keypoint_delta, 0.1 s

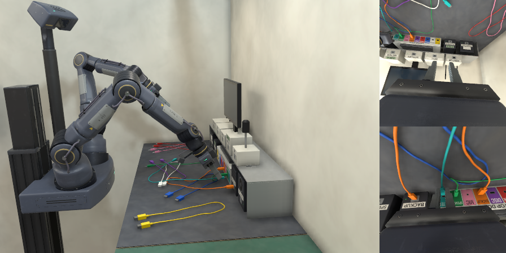R 101 484 1228, 54 84 4, -7 0 100, 11. L -120 229 1546, 70 71 5, -8 0 100, 30. Base. Camera 521, -1 22 98, 100 4 0

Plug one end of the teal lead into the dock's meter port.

R504501500500500511502500489 L500500500 B500500500
